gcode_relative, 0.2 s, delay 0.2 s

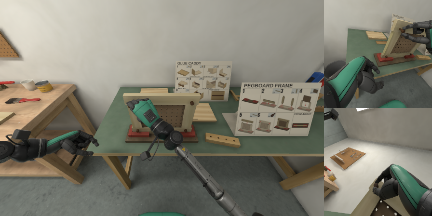R 462 132 251, 72 63 -29, 7 34 94, 4, tips 15 33 124, 16 59 125, 7 45 62, -10 43 56, -22 42 51. L 336 277 139, -10 -75 -66, -99 6 9, 13, tips 15 -27 124, 15 -67 126, 7 -43 74, -10 -40 66, -22 -39 60. Base. Head 0 39. Camera 103 0 558, 75 0 -66, 0 -100 0

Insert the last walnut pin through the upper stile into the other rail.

T1 G91 G1 X8.3 Y0.1 Z0.0 A0.0 B0.0 C0.0 S0.0
